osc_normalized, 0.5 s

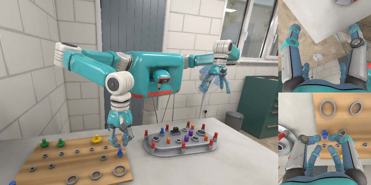R 431 -436 955, -1 0 -100, -88 -48 1, 26, tips 0 -20 123, 20 0 123, 0 20 123, -20 0 123. L 412 122 1092, 0 0 -100, 0 -100 0, 126, tips 0 73 123, 73 0 123, 0 -73 123, -73 0 123. Base. Camera 812 -593 1253, -83 49 -27, 50 86 4

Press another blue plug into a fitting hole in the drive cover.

[0.003, 0.004, -0.006, 0.000, 0.000, 0.000, 0.59, 0.000, 0.000, 0.000, 0.000, 0.000, 0.000, 0.000, 0.000, 0.000, 0.000, 0.000, 0.000, 0.000, 0.000, 0.000, 0.000, 0.000, 0.000, -1.00, 0.000, 0.000, 0.000, 0.000, 0.000, 0.000, 0.000, 0.000, 0.000, 0.000, 0.000, 0.000, 0.000, 0.000, 0.000]
